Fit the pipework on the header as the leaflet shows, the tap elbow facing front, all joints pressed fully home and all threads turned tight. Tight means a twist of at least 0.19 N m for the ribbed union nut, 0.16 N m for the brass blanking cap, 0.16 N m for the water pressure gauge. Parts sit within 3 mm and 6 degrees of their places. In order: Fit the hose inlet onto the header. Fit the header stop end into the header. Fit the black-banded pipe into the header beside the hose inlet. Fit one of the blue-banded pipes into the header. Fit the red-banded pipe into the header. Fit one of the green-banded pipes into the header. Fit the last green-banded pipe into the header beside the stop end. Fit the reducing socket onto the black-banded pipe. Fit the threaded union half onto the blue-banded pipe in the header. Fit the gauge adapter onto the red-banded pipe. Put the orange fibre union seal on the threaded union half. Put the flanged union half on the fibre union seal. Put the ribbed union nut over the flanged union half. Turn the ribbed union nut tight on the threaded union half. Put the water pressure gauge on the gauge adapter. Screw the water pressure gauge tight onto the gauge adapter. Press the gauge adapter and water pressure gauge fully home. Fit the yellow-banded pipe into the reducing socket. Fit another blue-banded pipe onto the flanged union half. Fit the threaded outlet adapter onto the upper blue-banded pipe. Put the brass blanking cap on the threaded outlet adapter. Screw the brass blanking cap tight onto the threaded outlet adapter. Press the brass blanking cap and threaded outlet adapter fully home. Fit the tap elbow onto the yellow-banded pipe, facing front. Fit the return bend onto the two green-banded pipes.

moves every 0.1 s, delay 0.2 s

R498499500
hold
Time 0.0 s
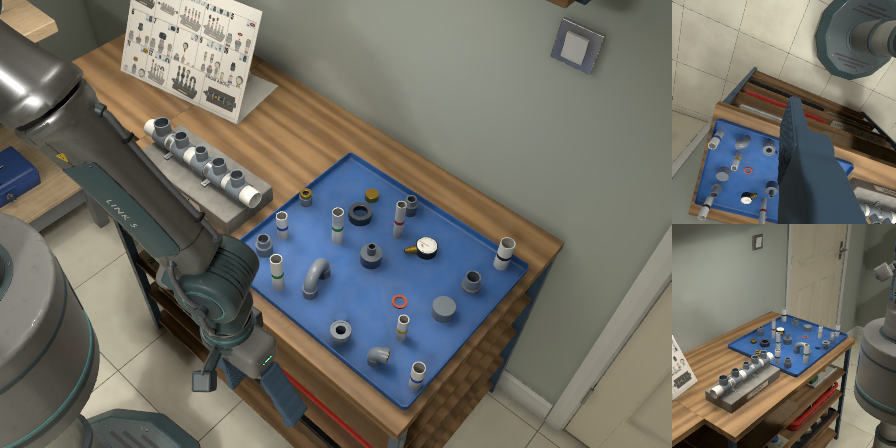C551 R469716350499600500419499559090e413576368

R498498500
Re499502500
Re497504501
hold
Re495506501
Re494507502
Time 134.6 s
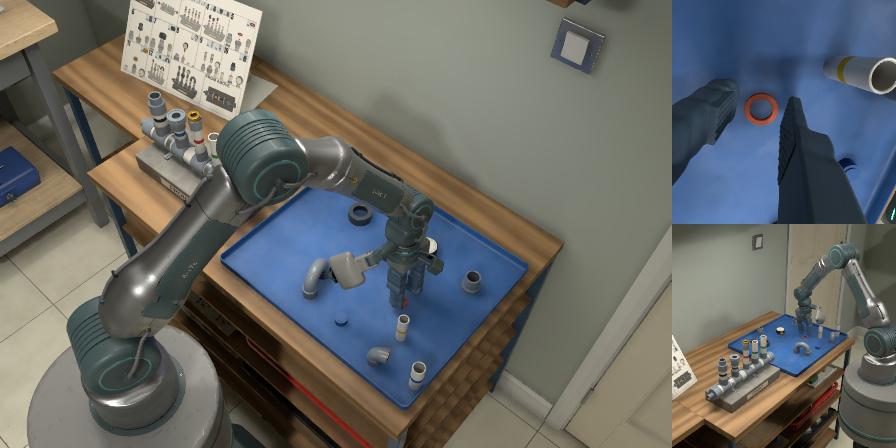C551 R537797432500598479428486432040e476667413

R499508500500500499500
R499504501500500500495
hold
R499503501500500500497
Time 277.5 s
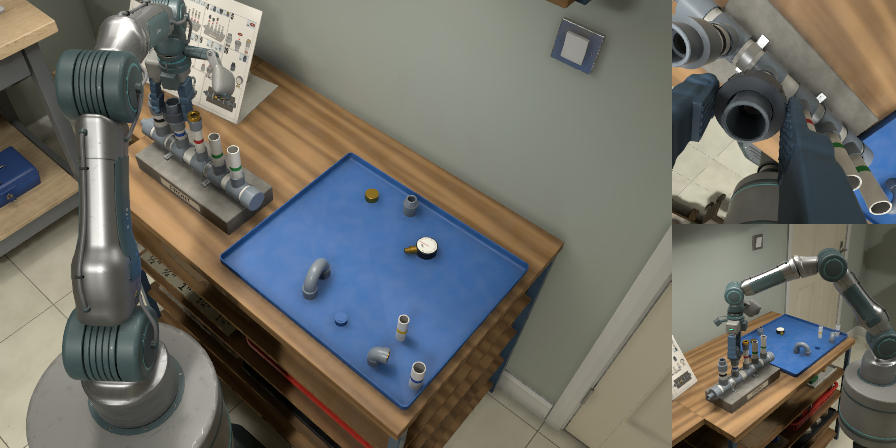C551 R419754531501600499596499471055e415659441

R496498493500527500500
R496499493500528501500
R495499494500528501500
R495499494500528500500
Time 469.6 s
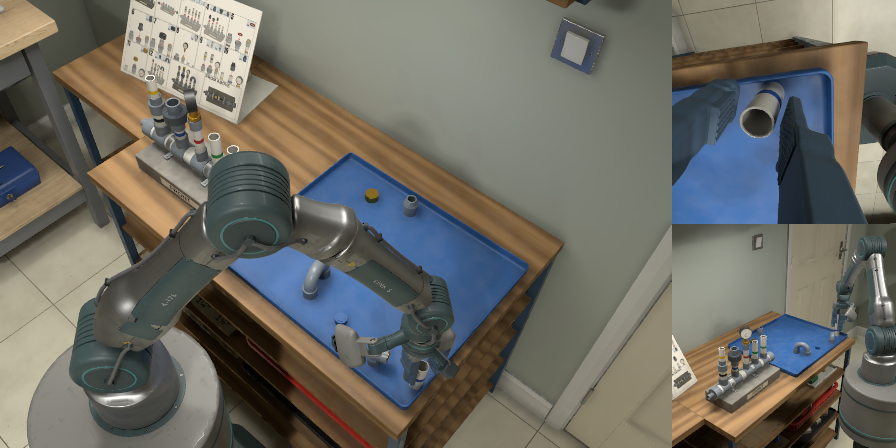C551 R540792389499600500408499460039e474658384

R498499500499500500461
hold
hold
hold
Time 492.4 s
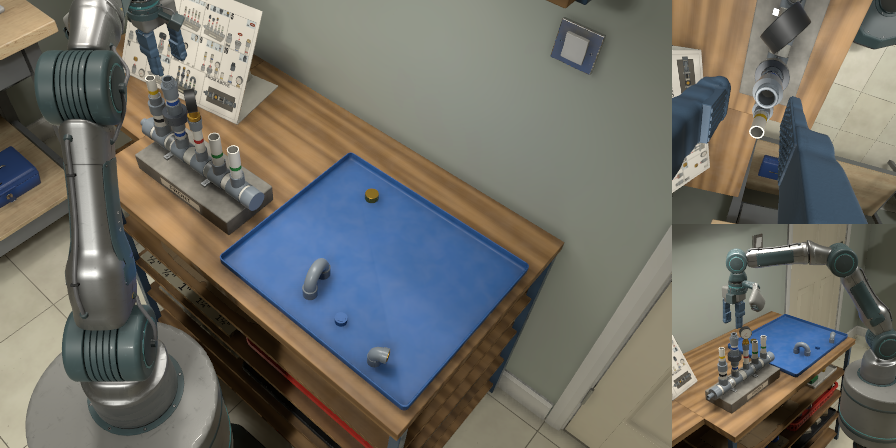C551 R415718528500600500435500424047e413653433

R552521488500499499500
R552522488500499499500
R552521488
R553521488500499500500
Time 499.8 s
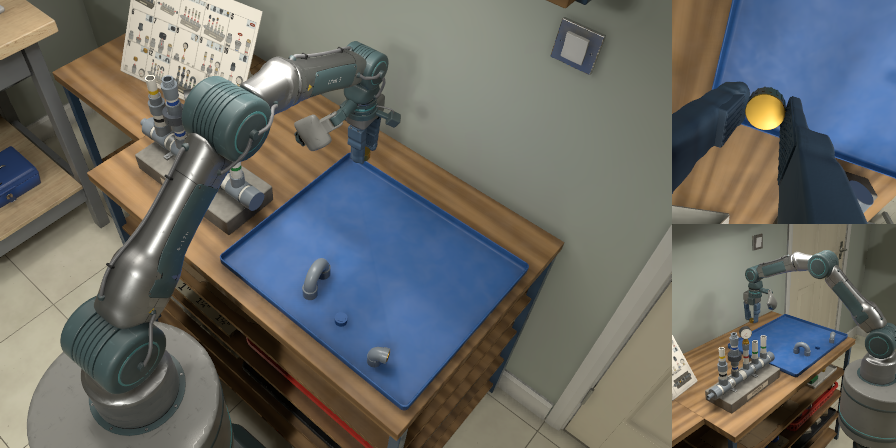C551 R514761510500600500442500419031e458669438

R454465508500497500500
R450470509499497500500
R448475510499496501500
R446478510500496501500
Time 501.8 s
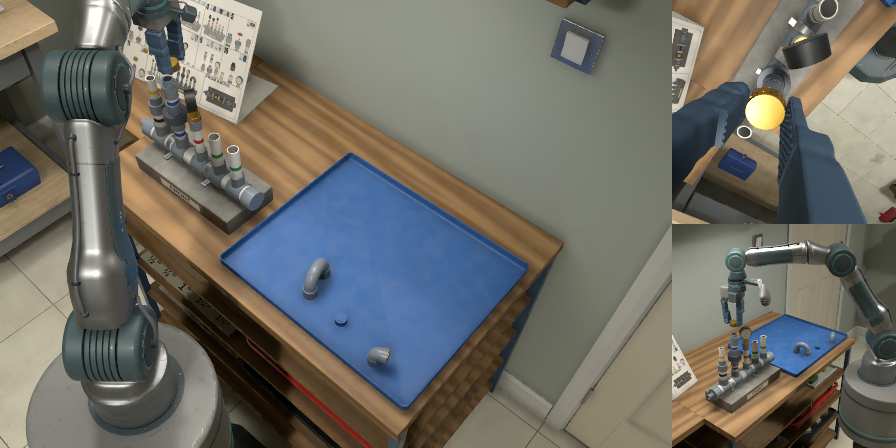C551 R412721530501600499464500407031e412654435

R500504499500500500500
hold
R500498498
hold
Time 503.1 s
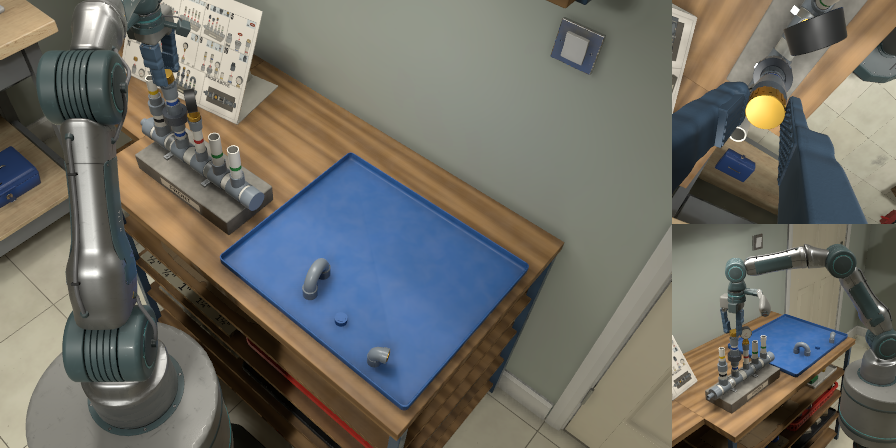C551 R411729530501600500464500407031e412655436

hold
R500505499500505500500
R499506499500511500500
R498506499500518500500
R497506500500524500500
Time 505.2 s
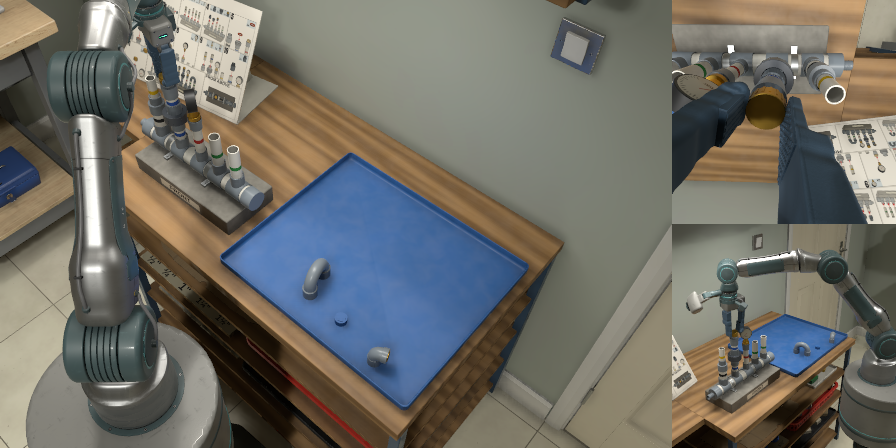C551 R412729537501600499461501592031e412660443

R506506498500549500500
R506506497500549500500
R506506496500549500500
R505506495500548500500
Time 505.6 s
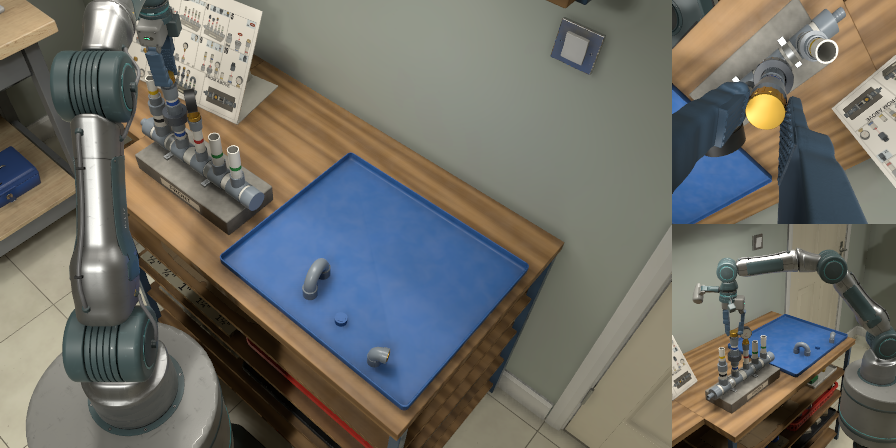C551 R414729537501600499527501596031e413660443

R504506494500545500500
R503506494500541499500
R502506494500536499500
R501506494500530500500
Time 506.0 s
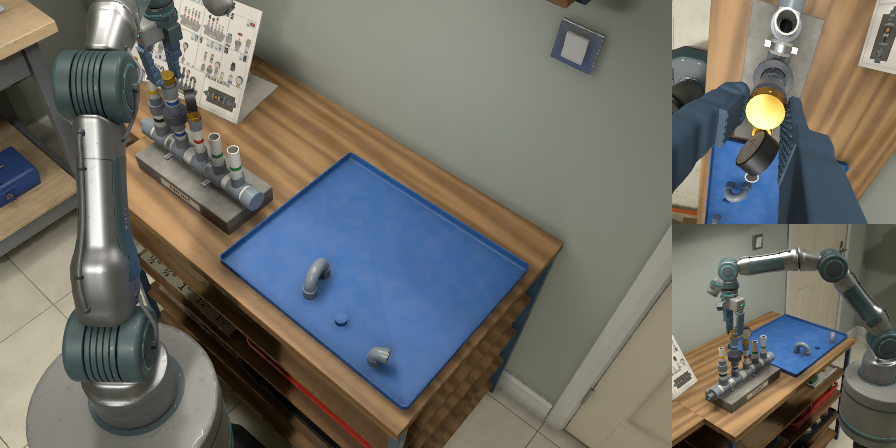C551 R416729536500600500579500562031e414659441

R501506495500523500500
R500506496499516500500
R499506497499509499500
hold
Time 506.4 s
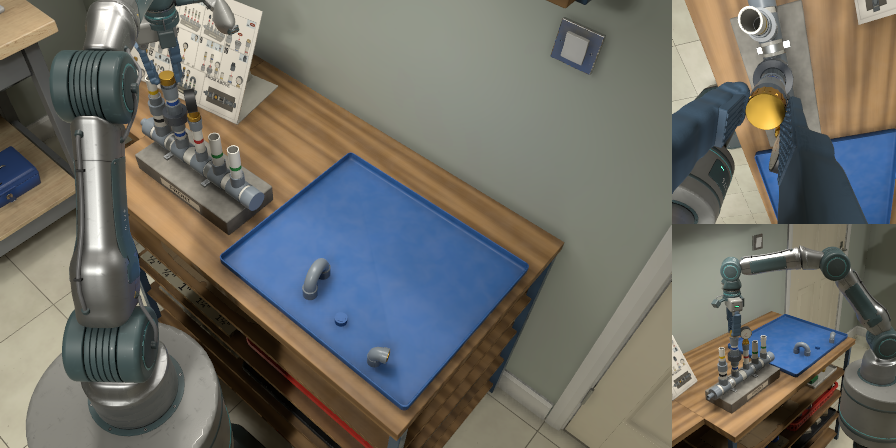C551 R417729534500600500596500528031e414657440

hold
hold
R500504499499500500510
R500502499
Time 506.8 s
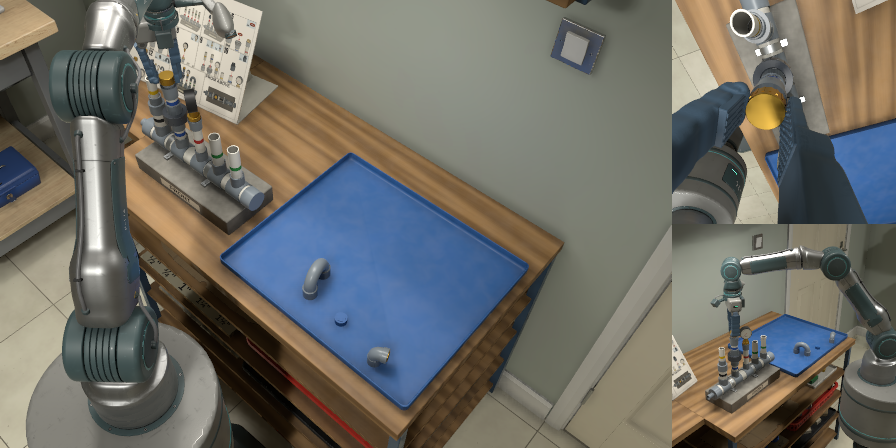C551 R417729534501600500597499523031e414657439

R500502499
R501502499
R502496498
R503494499501499500500
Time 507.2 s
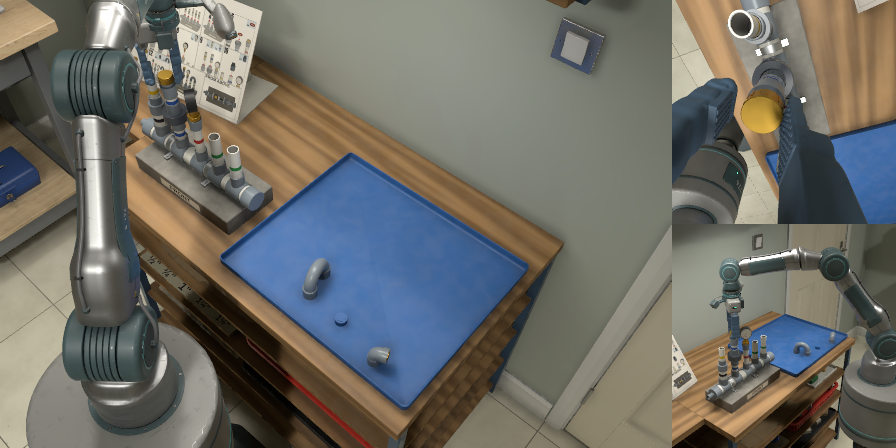C551 R417731534501600499597500523041e414658440

R502495500500492500500
R500498502500484500500
R498499503500473500503
R497499504500464500500
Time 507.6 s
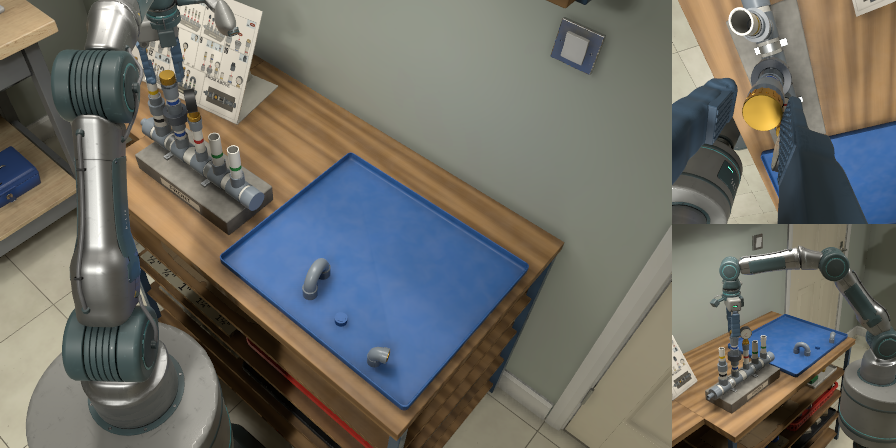C551 R417729535501600499594500533041e414658441

R495498504500453500500
R493499505501445500500
R492499504501441500500
R491498502501441500500
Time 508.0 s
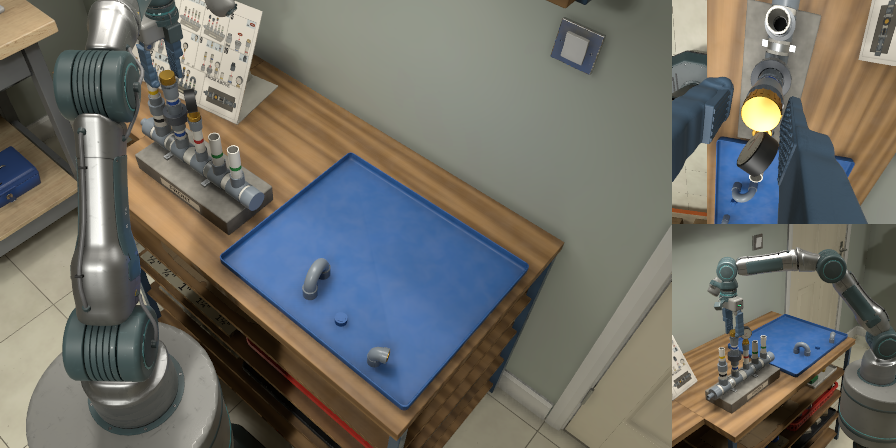C551 R415729537501600499558501581044e413660443

R491498500500441500500
R490498498500441500500
R490499496500441500500
R491499494500441501500
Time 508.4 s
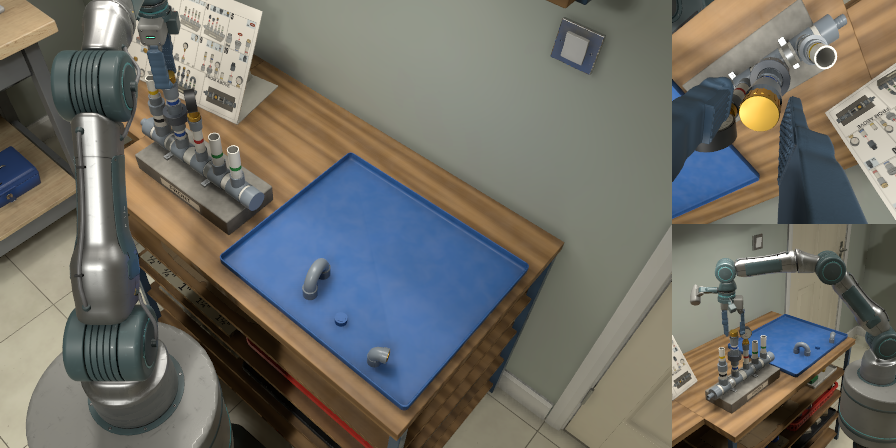C551 R412729538501600499479501598044e412661444

R493498492500441501500
R494498491500441501500
R495499489500440500500
R497499488500440500500
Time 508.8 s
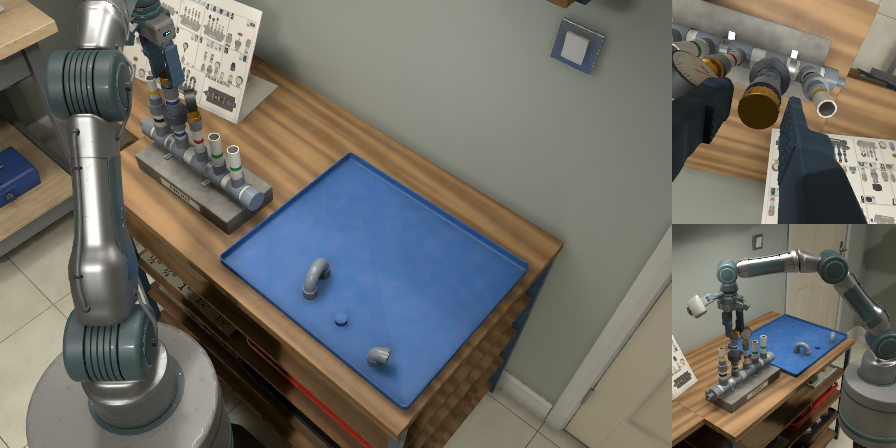C551 R409729536501600499414501551044e411659441

R499498488500441500500
R501498489500441501500
R503498489499441500500
R506499490499441500500
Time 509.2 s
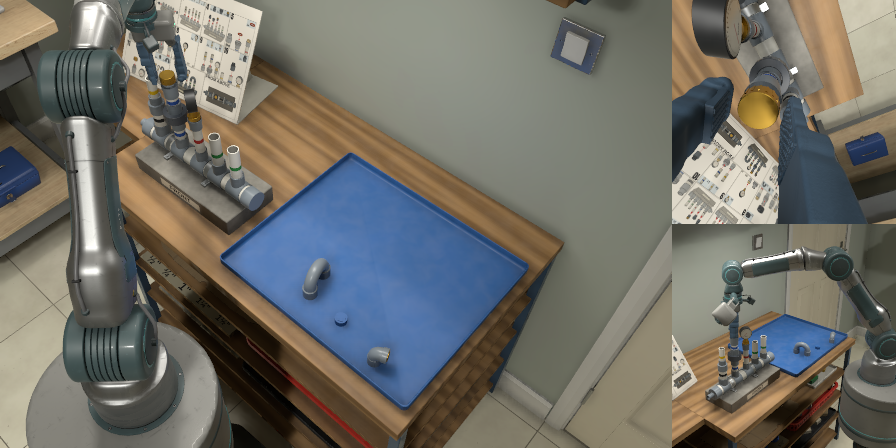C551 R408729532501600500402501481044e410656438

R507499491500441500500
R509499493500441500500
R510498494500441500500
R510499496499441499500
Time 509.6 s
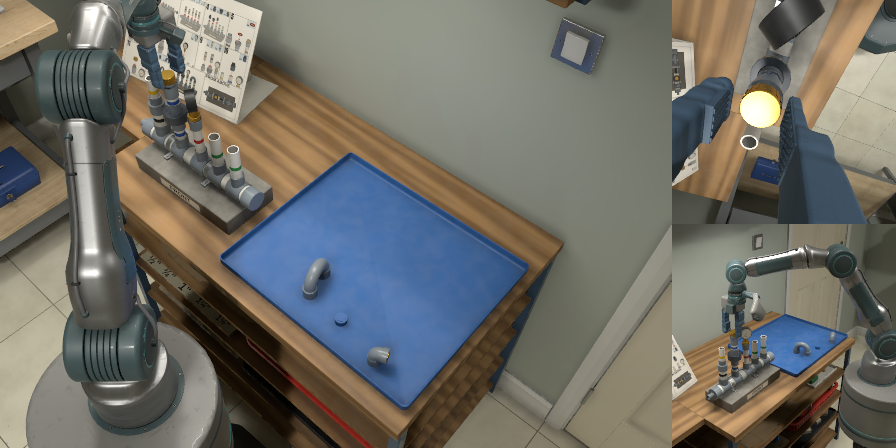C551 R411729529500600500457500410044e412654434

R510498498499441499500
R510499501500440499500
R509499503500440500500
R508499504500442500500
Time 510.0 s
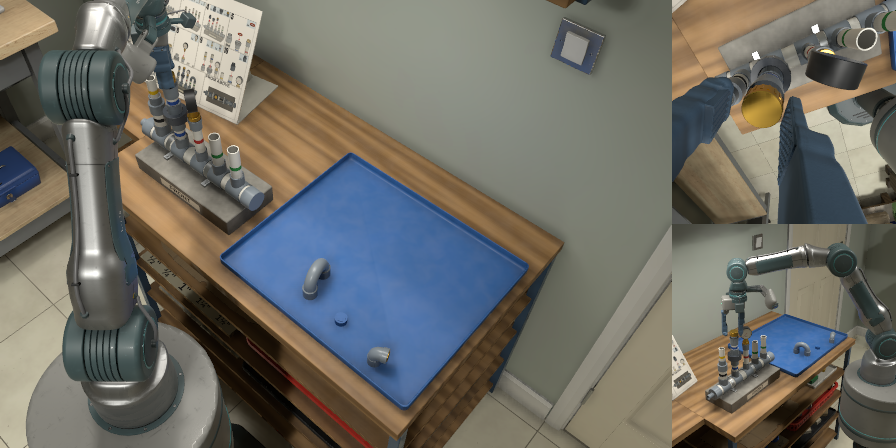C551 R415729529500600499537499407044e413654435

R506498505500448499500
R505498504501456499500
R503499503500467499500
R502499502500477500496
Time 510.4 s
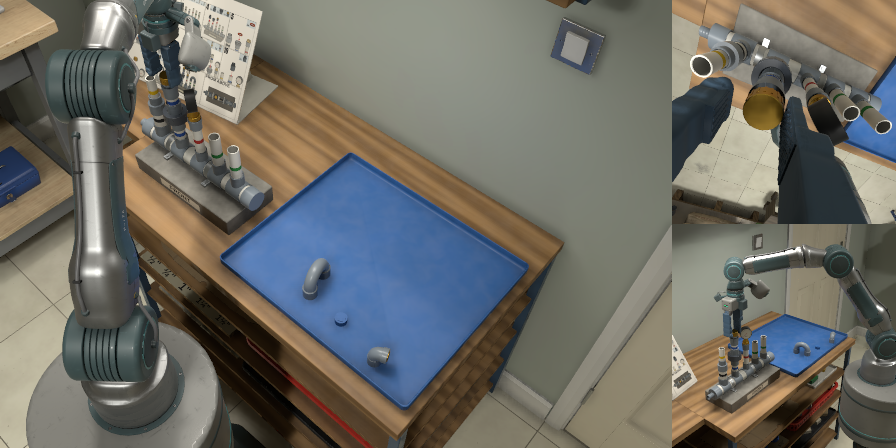C551 R417729531500600499590499456044e414656437

R500499501500487500500
R499498500
hold
hold
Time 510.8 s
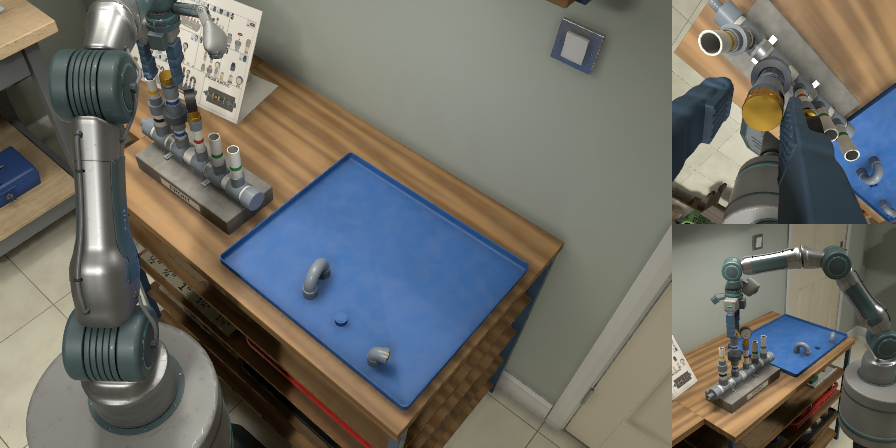C551 R417730532500600499597499477044e414656438

hold
hold
hold
hold
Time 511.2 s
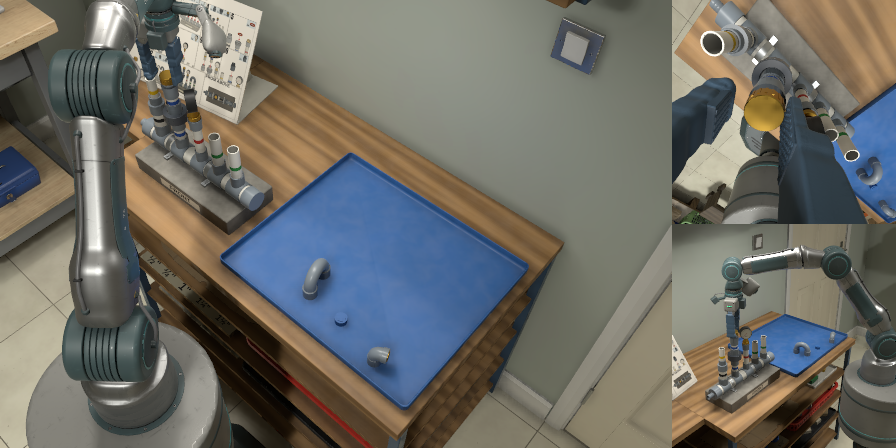C551 R417729532501600499597499477040e414656438

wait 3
R500498497
hold
R501498498
hold
hold
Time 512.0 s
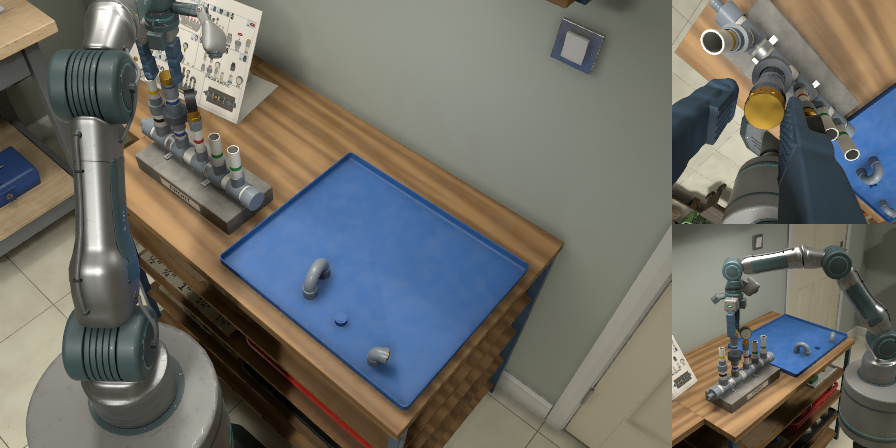C551 R417729532501600499597499477040e414656438

hold
R499498498500500500492
hold
R499499499
R500500499
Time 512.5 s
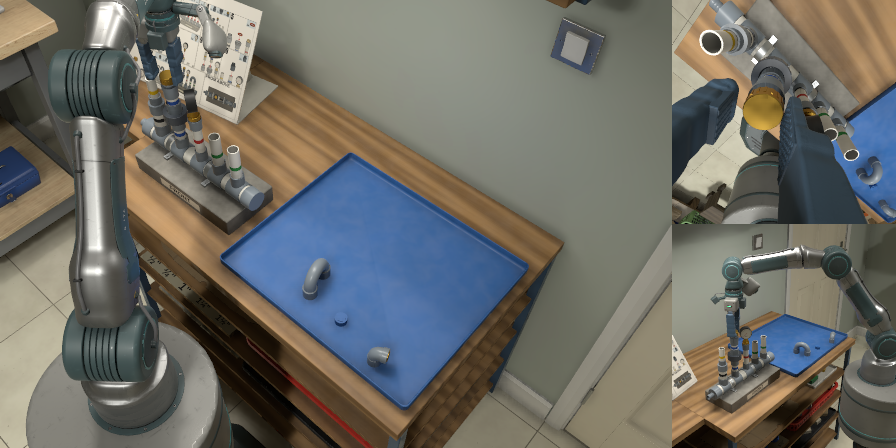C551 R417729532501600499597499477040e414656438

R500501498501500500496
R500502498501500500490
R500503498500500500490
R500504498499501500490
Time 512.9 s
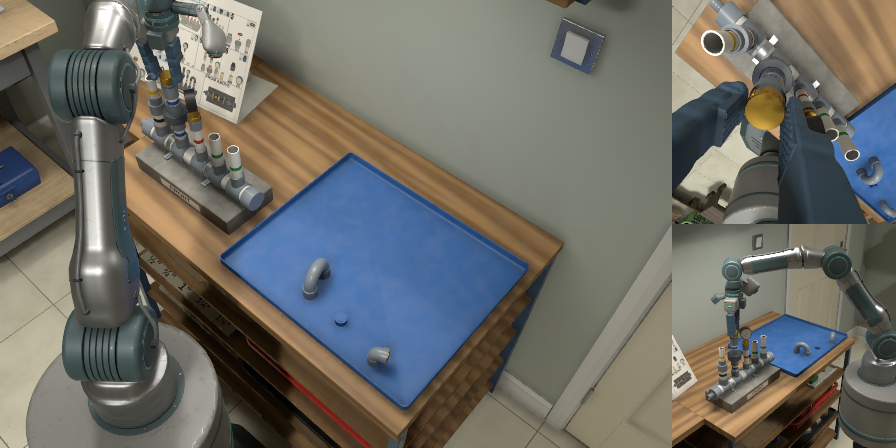C551 R417729532500600499597499477032e414656438

R499505497499506500500
R499505496500512500500
R499505495500519500500
R498505495499526500500
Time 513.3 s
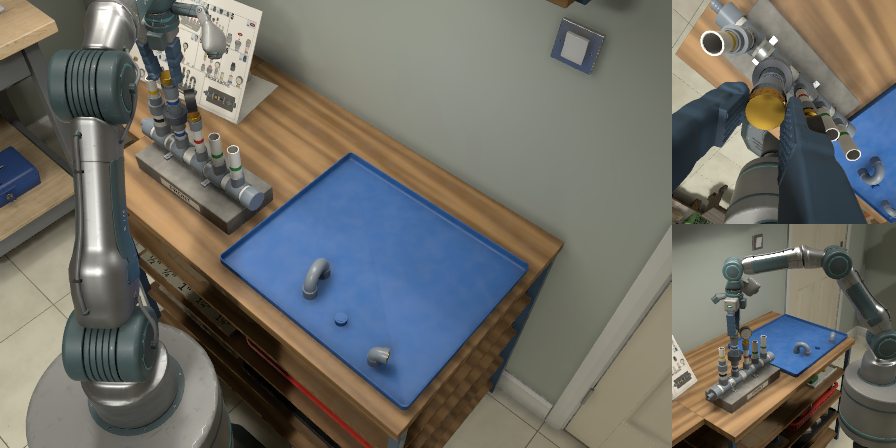C551 R417729532500600500596499472031e414656437

R497505494499534500500
R496505494499540500500
R495505493499546500500
R494505494499550500500
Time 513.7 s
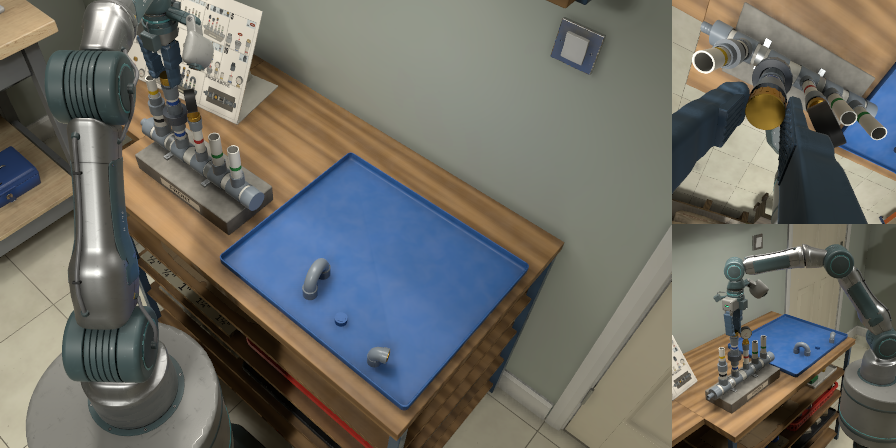C551 R416729530501600500578499438031e414655436

R493505495499551500500
R493505497499552501500
R493505498499552501500
R493505499499552501500
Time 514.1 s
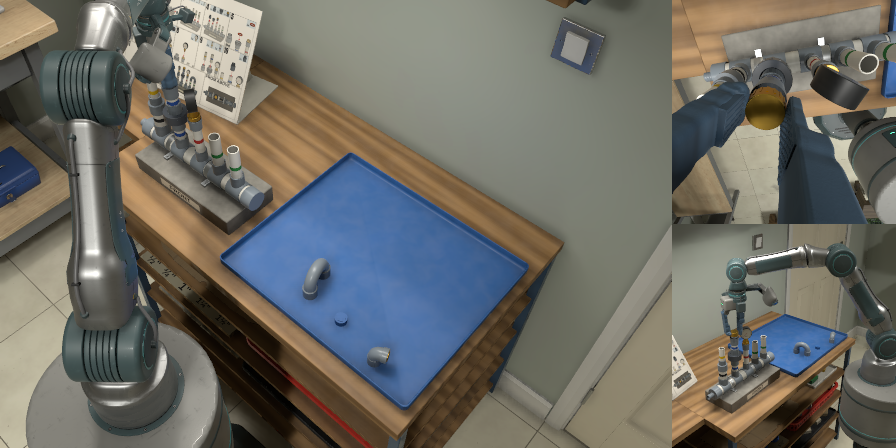C551 R414729529501600500522500402031e413654435

R493505500500552500500
R494505501500552500500
R495505503500552501500
R496505504499552501500
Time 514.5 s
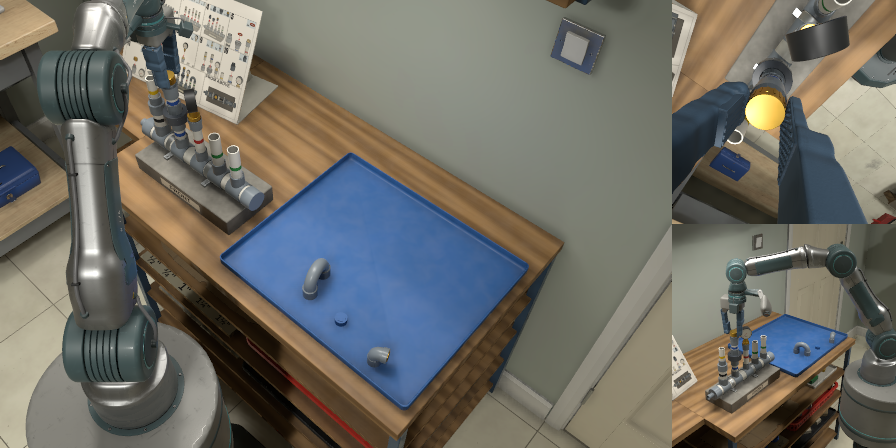C551 R411729529501600500452500412031e411654435

R497505505499552501500
R498505505500552500500
R499505505500552500500
R500505505500552500500
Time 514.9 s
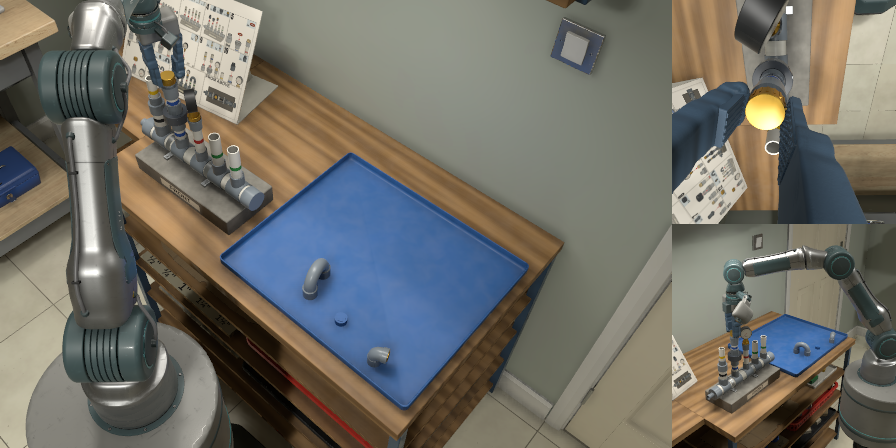C551 R409729532501600499406500466031e411656438

R502505505500552500500
R503505505500552500500
R505505504500552500500
R506505504500552500500
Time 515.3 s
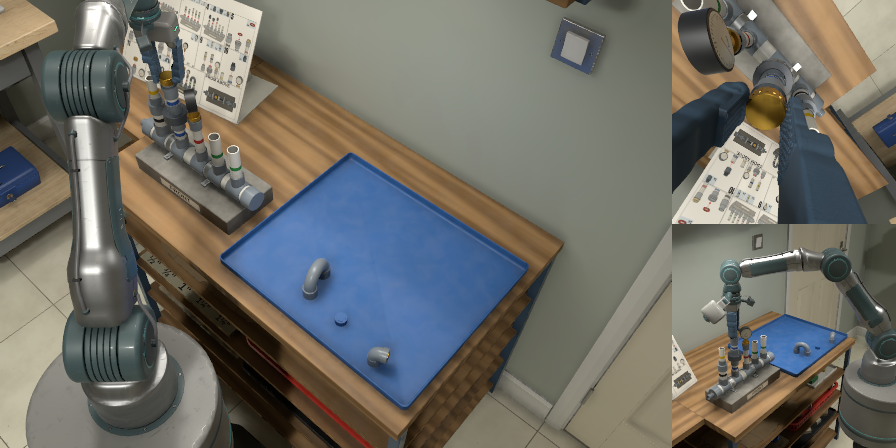C551 R409730535501600499407501536031e411658441

R507505502500552500500
R507505501500552500500
R508505500500552499500
R508505499499552499500
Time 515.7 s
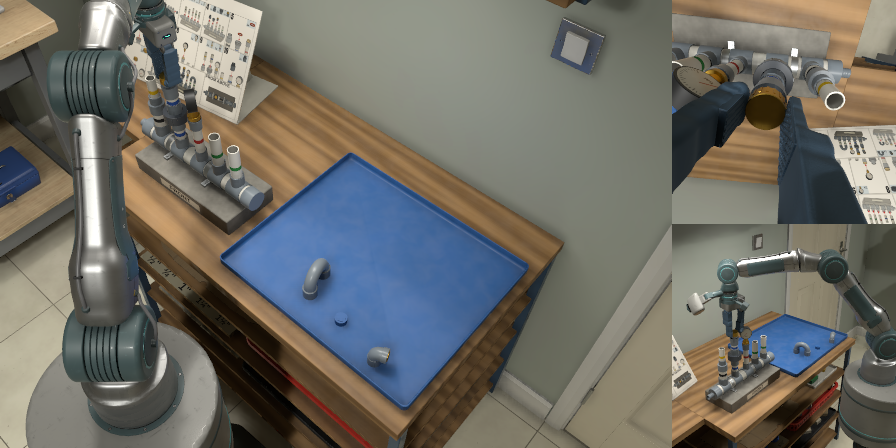C551 R411730537500600499453501588031e412660442

R508505498499552499500
R508505496499552500500
R507505494500552499500
R506505493499552499500
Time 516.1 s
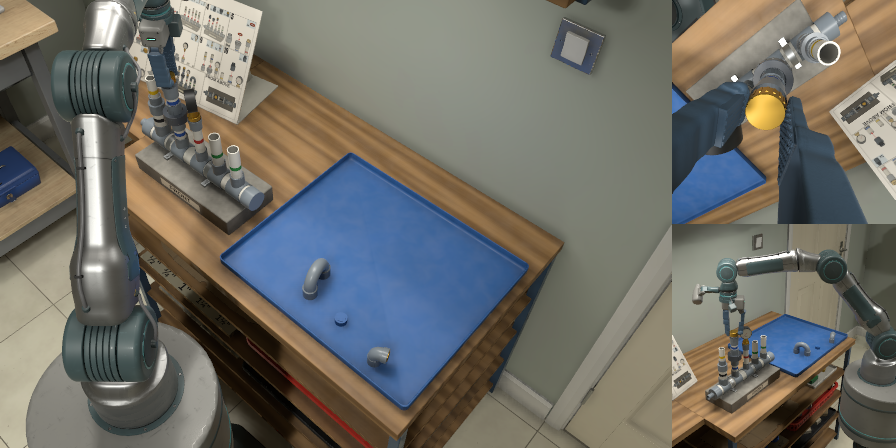C551 R414730537500600499523501597031e413660442

R505505493499549499500
R504505493499545500500
R503505493499538500500
R502505493499532500500
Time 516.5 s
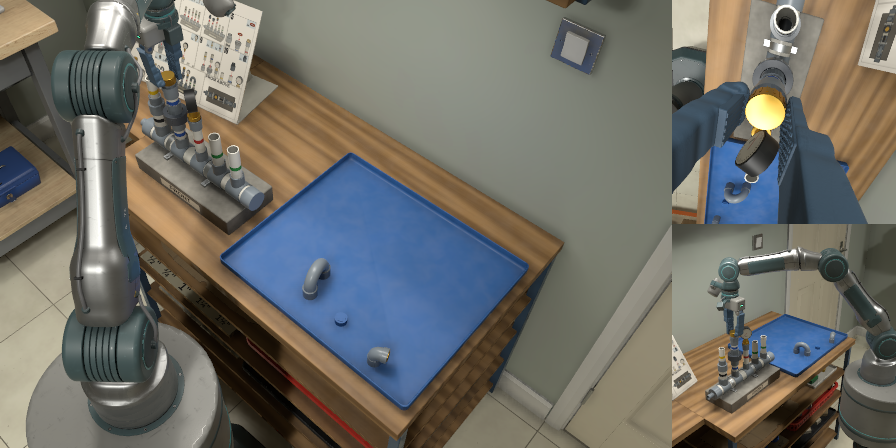C551 R417730535500600500580500560031e414658441

R501505494499524500500
R500505495499517500500
R500505496499510500500
hold
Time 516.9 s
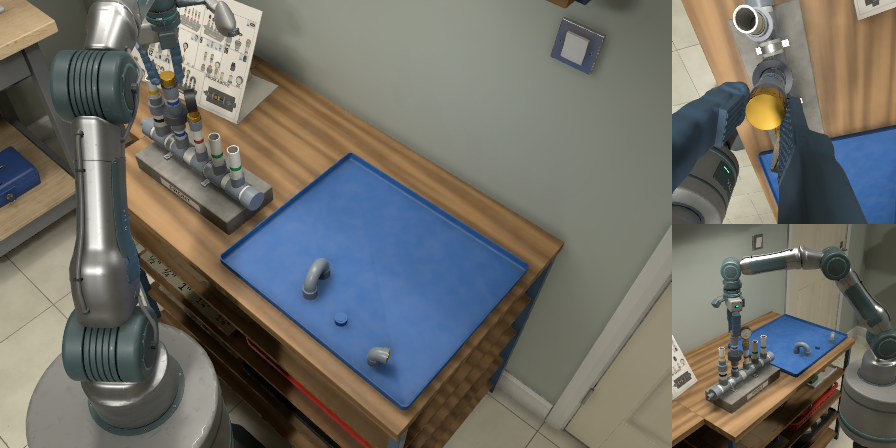C551 R417730534500600500596500526031e414657439

hold
R500505498
hold
R500504498499500500510
R501502499
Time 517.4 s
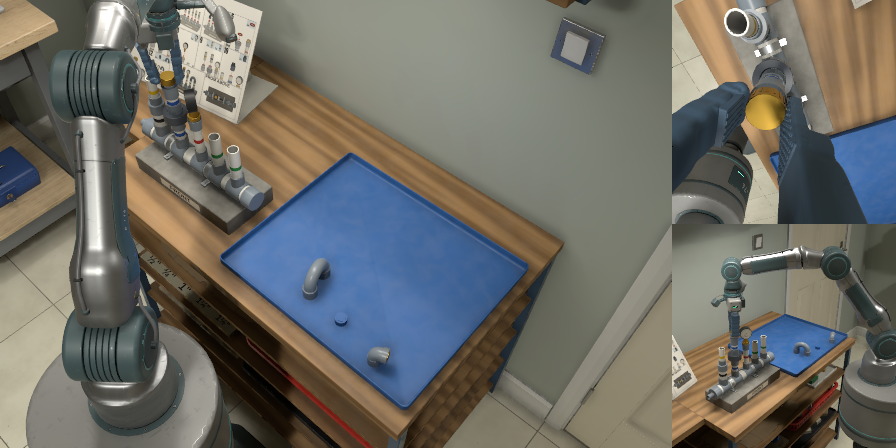C551 R417730534500600500598500518031e414657439

R501501499
hold
R501500498
R502498498
